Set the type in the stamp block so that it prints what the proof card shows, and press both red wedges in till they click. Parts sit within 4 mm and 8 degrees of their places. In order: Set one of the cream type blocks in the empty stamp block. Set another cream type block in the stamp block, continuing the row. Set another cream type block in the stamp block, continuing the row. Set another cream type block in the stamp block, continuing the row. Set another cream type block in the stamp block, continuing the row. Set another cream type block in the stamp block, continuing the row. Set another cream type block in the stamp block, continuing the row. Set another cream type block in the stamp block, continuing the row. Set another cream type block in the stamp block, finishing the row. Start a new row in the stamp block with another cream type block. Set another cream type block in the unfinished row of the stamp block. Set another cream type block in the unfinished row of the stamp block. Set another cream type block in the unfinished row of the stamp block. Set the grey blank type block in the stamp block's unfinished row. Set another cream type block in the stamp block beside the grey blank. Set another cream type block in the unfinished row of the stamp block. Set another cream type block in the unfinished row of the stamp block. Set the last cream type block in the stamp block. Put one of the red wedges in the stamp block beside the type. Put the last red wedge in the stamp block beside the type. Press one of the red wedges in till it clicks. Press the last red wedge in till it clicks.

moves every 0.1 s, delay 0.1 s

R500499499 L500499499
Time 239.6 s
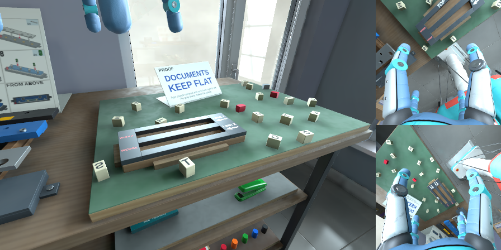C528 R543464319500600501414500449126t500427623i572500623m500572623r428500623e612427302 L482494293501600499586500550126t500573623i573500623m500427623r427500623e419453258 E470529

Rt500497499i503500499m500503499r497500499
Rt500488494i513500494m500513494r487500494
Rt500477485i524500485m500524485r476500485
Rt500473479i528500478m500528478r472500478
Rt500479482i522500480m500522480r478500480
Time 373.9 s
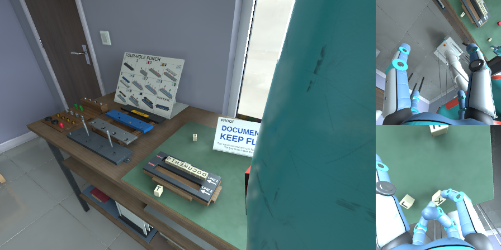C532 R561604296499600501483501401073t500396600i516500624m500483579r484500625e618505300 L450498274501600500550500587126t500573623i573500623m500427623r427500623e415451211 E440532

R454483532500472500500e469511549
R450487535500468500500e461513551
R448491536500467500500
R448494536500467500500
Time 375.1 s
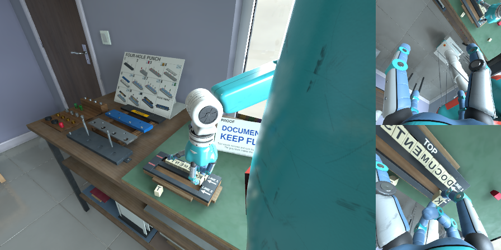C533 R504592332498600499584501446073t500396600i516500624m500483579r484500625e571511342 L448495273501600499550500587126t500573623i573500623m500427623r427500623e413448210 E440532

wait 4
R501499499
hold
hold
hold
R501503499500499500500
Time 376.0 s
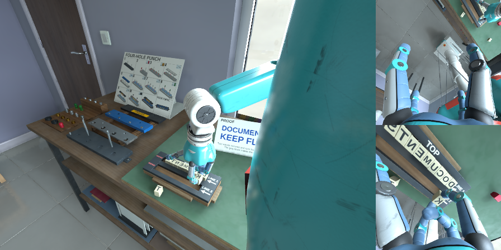C532 R505595333498600499584501446073t500396600i516500624m500483579r484500625e573514343 L450498274501600499550500587126t500573623i573500623m500427623r427500623e415451211 E440532

R501507498
R500508497
R499506496
R499505497
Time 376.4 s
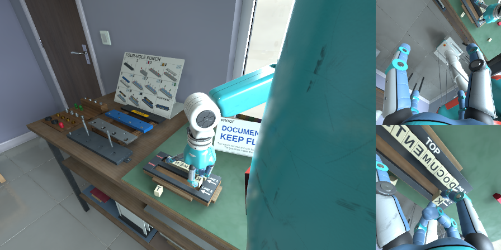C532 R506598332498600499585501447073t500396600i516500624m500483579r484500625e573516342 L450498274501600499550500587126t500573623i573500623m500427623r427500623e415451211 E440532

R499505497
R500505498
R502505499
hold
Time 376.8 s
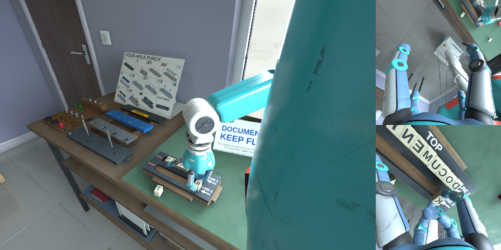C532 R505601331498600499585501447073t500396600i516500625m500483579r484500624e572518341 L450498274501600499550500587126t500573623i573500623m500427623r427500623e415451211 E440532

hold
hold
Ri504500500r496500500
hold
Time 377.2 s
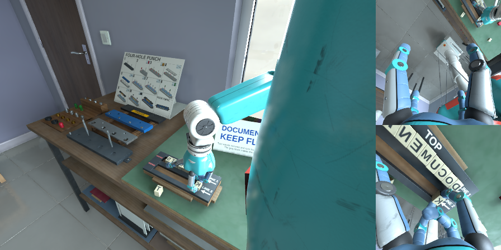C532 R505602331498600499585501447073t500396600i516500625m500483579r484500624e572518341 L450498274501600499550500587126t500573623i573500623m500427623r427500623e415451211 E440532

hold
Ri504500500r497500500
Ri502500500
Ri501500499r499500499
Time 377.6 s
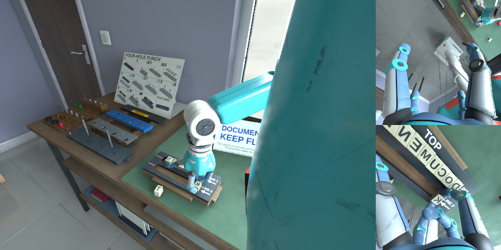C532 R505602331498600499585501447073t500396600i520500624m500483579r480500624e572518341 L450498274501600499550500587126t500573623i573500623m500427623r427500623e415451211 E440532

Ri502500499
Ri501500499
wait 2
R501495500500501500500
R502491500500502500500
R507487501500508500500r499500500
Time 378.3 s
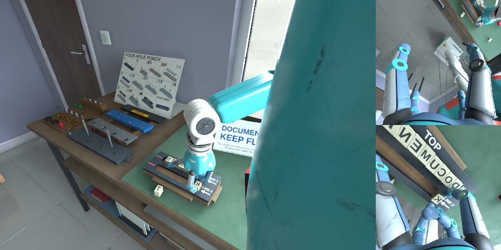C532 R506601331498600499584501446073t500396600i521500623m500483579r479500623e572518341 L450498274501600499550500587126t500573623i573500623m500427623r427500623e415451211 E440532

R512486502500514500500
R519487504500523500500e522491495
R525488506500531500500e527491491
R532491507500538500500
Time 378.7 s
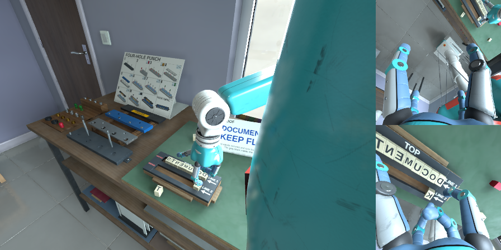C532 R512596333498600499567501426073t500396600i521500623m500483579r479500624e578514341 L450498274501600499550500587126t500573623i573500623m500427623r427500623e415451211 E440532

R536493508500544500500
R540495509500549500500e536488481
R543496510501552500500e537489476
R544498509501554500500e536490473
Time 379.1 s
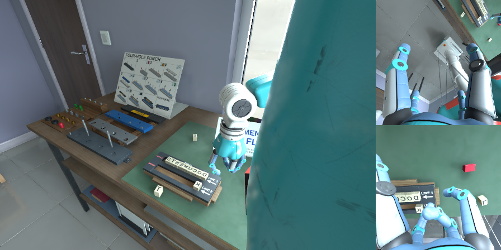C532 R528593337498600500507500400073t500396600i521500623m500483579r478500624e592509335 L450498274501600499550500587126t500573623i573500623m500427623r427500623e415452211 E440532

R544499509500555500500e533492470
R543500510500555500500e530497466
R544500511500555500500e527499463
R544501510500555500500e523501463
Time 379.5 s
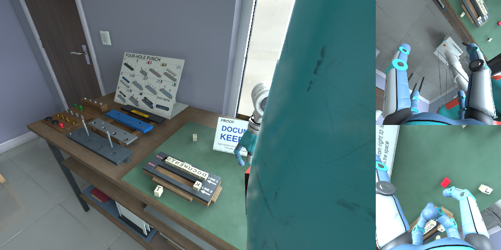C532 R547593342498600501432499427073t500396600i521500623m500483579r478500624e607505322 L450498274501600499550500587126t500573623i573500623m500427623r427500623e415452211 E440532

R543501510500554500500e519504463
R543502510500554500500e515506463
R543502510500555499500e510509464
R543502510500555499500
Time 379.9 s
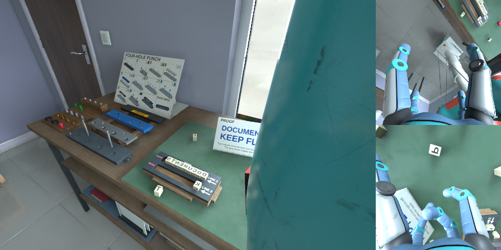C532 R567594346498600501400498499073t500396600i521500623m500483579r478500624e615506306 L450498274501600499550500587126t500573623i573500623m500427623r427500623e415452211 E440532

R543502510500554500500
R544502511500554500500
R543503511500554500500
R542503511500554499500
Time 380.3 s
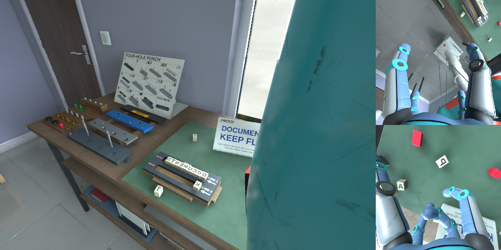C532 R586595351499600501431498572073t500396600i521500623m500483579r478500624e617511293 L450498274501600499550500587126t500573623i573500623m500427623r427500623e415452211 E440532

R541503510500553499500
R540502510500551500500
R537502510501547500500
R532502509501541499500
